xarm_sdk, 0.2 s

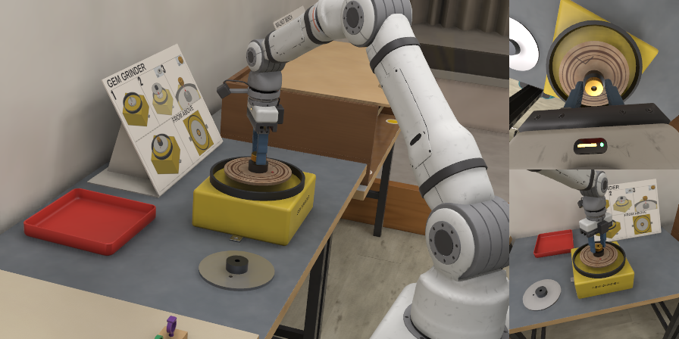R 590 -344 973, 0 0 -100, 60 -80 0, 41. Camera -98 1123 1597, 40 -84 -38, -89 -45 7
arm.set_servo_cartesian([589.9, -344.2, 972.7, -179.8, -0.1, 37.0])
arm.set_gripper_position(316)

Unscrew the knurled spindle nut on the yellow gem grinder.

arm.set_servo_cartesian([590.1, -344.2, 972.4, -179.8, -0.1, 5.5])
